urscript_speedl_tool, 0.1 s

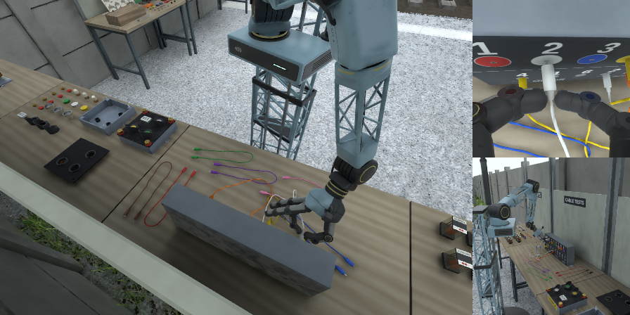R 192 706 237, -45 79 -42, -81 -17 56, 7, tips 0 -17 158, 30 125 157, 0 14 160, -30 124 157. Camera 855, -2 78 62, 100 3 0

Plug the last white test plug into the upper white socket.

speedl(in_tool([0.000, 0.000, 0.000, 0.00, 0.00, 0.00]), a=5)
rq_move(253)
set_thumb([0.000, -0.012, 0.001])
set_index([0.000, 0.000, 0.000])
set_middle([0.000, -0.020, 0.000])
set_ring([0.000, 0.000, 0.000])
